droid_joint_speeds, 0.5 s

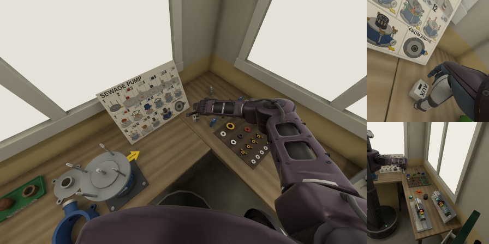R joints 74 18 -115 70 41 -38 75, 592 -28 50, 0 0 -100, 97 22 0, 43, tips 12 1 105, 13 77 106, 5 37 62, -8 34 55, -18 33 50. Torso joints 715. Base. Camera 123 4 664, 56 5 -83, 8 -100 0

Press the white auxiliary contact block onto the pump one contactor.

[-0.09, -0.04, 0.01, -0.13, -0.04, 0.07, -0.01, 0.46, 0.000, 0.000, 0.000, 0.000, 0.000, 0.000, 0.000, 0.000, 0.000, 0.000, 0.000, 0.000, 0.000, 0.000, 0.000, 0.000, 0.000, 0.000, 0.000]
